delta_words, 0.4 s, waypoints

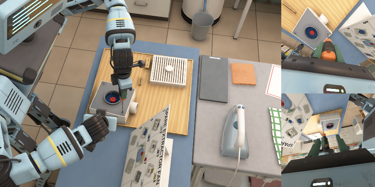R -91 1132 743, 6 74 67, -99 -1 10, 50. L -29 1205 920, -1 100 0, 30 0 -95, 33. Base. Camera 1434, 3 80 60, 100 -4 0

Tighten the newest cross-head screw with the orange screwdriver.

R down 1 away 1 tipnear 1 L down 7 ccw 19 close 32 B500500500
